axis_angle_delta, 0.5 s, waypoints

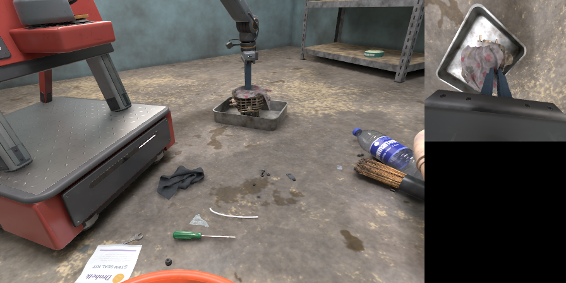R 450 698 138, 0 1 -100, -41 91 1, 10. Camera 781 -487 509, -36 80 -47, 92 38 -7

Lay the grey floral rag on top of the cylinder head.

position: 0.1 0.1 1.2; rotation: 0.08 -0.07 0.99 0.2; gripper: 2.6
